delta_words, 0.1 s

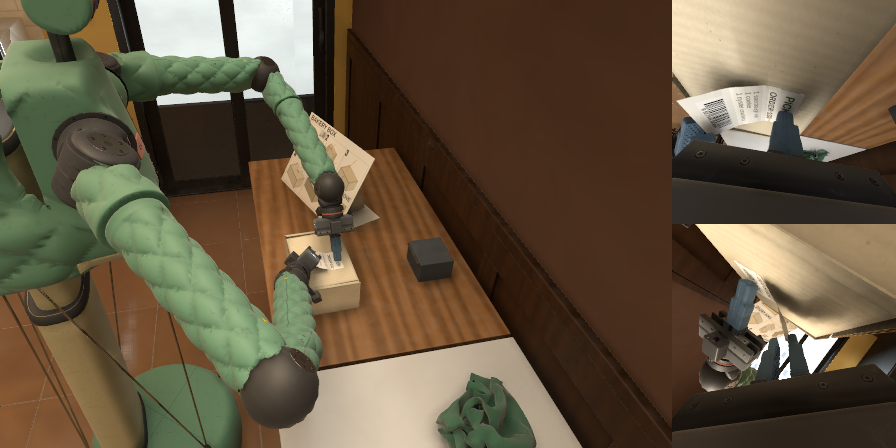R -70 943 1070, 15 33 93, -65 74 -16, 13. L 15 975 1098, 12 87 -48, 97 0 24, 0. Base. Camera 1895, 1 61 79, 100 -1 0

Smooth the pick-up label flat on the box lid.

R left 22 up 2 near 6 L down 4 tipaway 0 B500500500
